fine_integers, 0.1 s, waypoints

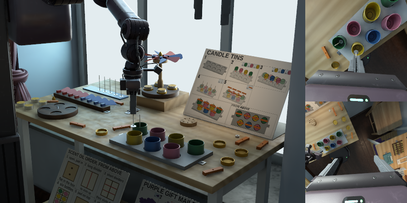R 393 -473 495, 0 0 -100, 0 -100 0, 110. L 334 -113 132, -1 1 -100, -42 -91 0, 2. Base. Camera -346 -1497 665, 46 83 -31, 88 -48 0
39290,-47345,49459,-31397,5,26,11000,33427,-11337,13234,-30628,6801,99,179,0,0,0

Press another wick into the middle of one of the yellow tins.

39302,-47284,49455,-31402,4,17,11000,33339,-11942,12462,-30685,6792,31,0,15,-56,-3
